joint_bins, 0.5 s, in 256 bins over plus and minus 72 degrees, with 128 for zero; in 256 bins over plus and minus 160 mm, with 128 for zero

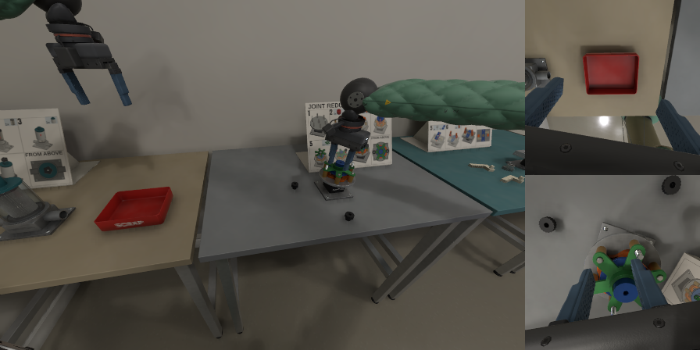R joints 111 44 -101 115 -76 88 -73, 684 -138 143, 1 -1 -100, 62 78 0, 44. L joints 2 115 19 112 121 -98 35, 554 524 342, 0 0 -100, 11 -99 0, 110. Torso joints 555. Base. Camera 146 20 451, 80 15 -58, 19 -98 0

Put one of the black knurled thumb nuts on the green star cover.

127 141 124 151 122 123 137 101 128 128 128 128 128 128 128 255 128 128 128 128
